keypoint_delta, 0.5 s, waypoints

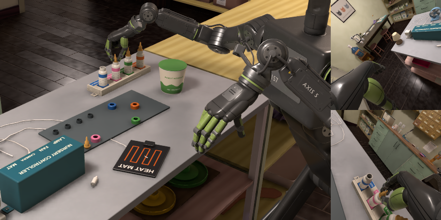R -160 867 1975, -10 99 -6, -99 -9 14, 6, tips 14 36 124, 24 56 125, 6 57 125, -10 43 56, -22 42 51. L 147 654 1060, 0 100 0, 90 0 43, 96, tips 15 12 123, 21 -106 124, 4 -106 125, -13 -107 122, -28 -104 102. Base. Camera 1840, 2 48 88, 100 -4 0

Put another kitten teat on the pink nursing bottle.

R500500500511500499489498502t500492500i500508500m500508500r500499501l500500501 L500500500500500500500500500 B500500500
